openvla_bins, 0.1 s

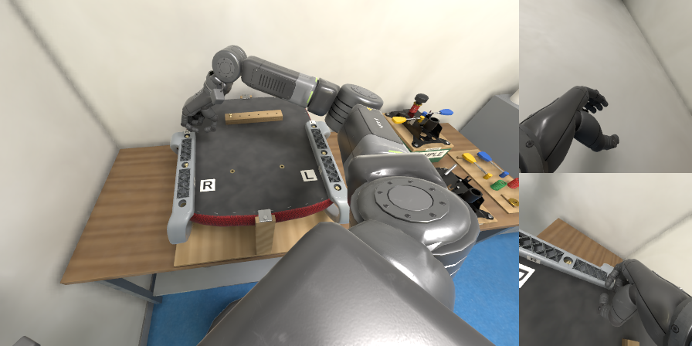R -174 -124 620, -1 64 77, -100 -3 1, 6, tips 18 32 106, 18 62 108, 6 44 74, -10 40 66, -21 39 59. L -514 176 315, -59 -40 70, 37 64 67, 60, tips 15 -9 124, 21 -84 125, 4 -84 125, -13 -85 121, -28 -87 109. Base. Head -43 50. Camera 708, 0 -64 -77

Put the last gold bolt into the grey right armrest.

135 115 137 129 136 138 15 128 128 128 128 128 128 128 128 128 128 128 128 128 128 128 128 128 128 128 128 128 159 128 128 128 128 128 128 128 128 128 128 128 128 128 128 128 128 128 128 128 128
